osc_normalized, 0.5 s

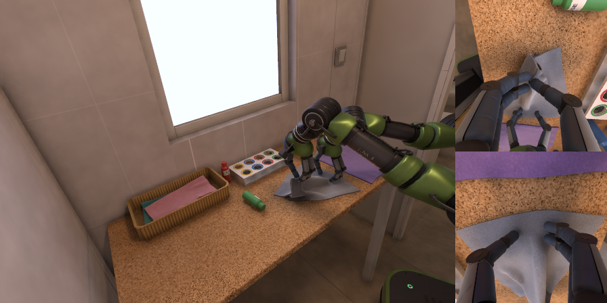R 508 -43 19, -1 1 -100, -90 44 1, 39, tips 0 -28 145, 12 28 146, -12 28 146. L 571 106 90, 0 0 -100, 90 -43 0, 0, tips 0 7 143, 12 -8 145, -12 -8 145. Base. Camera 399 708 517, 53 -72 -45, -84 -53 -13

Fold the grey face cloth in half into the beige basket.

[0.007, -0.003, -0.004, 0.000, 0.000, 0.000, 0.90, 0.000, 0.109, -0.031, 0.000, -0.083, -0.019, 0.000, -0.085, -0.017, 0.000, 0.000, 0.000, 0.000, 0.000, 0.000, 1.00, 0.000, 0.000, 0.000, 0.000, 0.000, 0.000, 0.000, 0.000, 0.000, 0.000, 0.000, 0.000]
